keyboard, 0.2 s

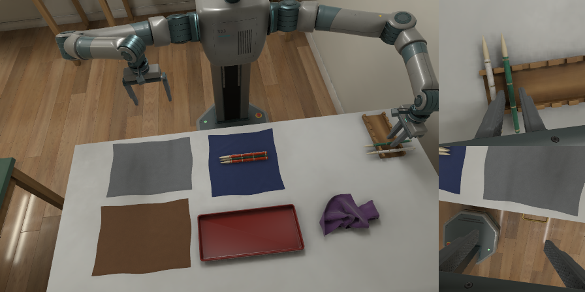R -323 861 743, 0 100 0, -99 0 -11, 128. L 676 1028 612, 0 100 1, -11 -1 99, 27. Base. Camera 1934, -5 86 51, 100 6 0

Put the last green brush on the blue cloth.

L> f7
